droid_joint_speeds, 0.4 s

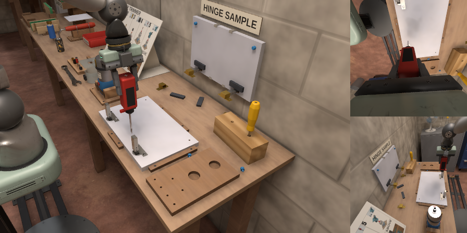R joints 46 -6 30 124 -8 59 -100, 368 -124 223, 0 -18 -98, 100 -4 1, 42. Torso joints 450. Camera 90 -778 624, 46 67 -58, 83 -56 1

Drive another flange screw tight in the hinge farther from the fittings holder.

[-0.08, -0.14, 0.56, 0.04, 0.16, 0.13, 0.54, 0.71, 0.001]
